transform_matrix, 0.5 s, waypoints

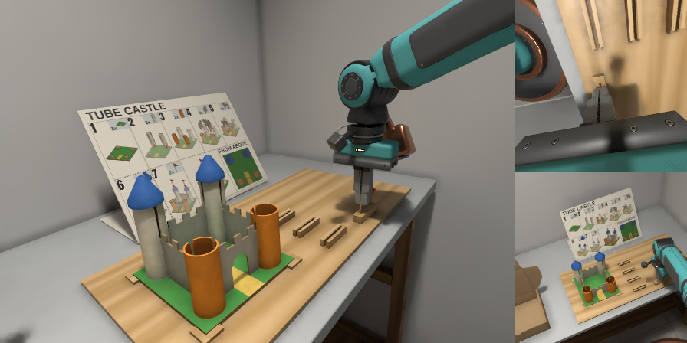R 432 -172 57, 0 0 -100, 99 -13 0, 2. Camera 292 397 313, 54 -78 -32, -83 -55 -7
matrix: 0.125 0.992 0.001 0.432 0.992 -0.125 0.002 -0.172 0.002 0.000 -1.000 0.057; gripper: 0.002

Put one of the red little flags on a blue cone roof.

matrix: 0.125 0.992 0.002 0.437 0.992 -0.125 0.001 -0.164 0.001 0.001 -1.000 0.098; gripper: 0.000
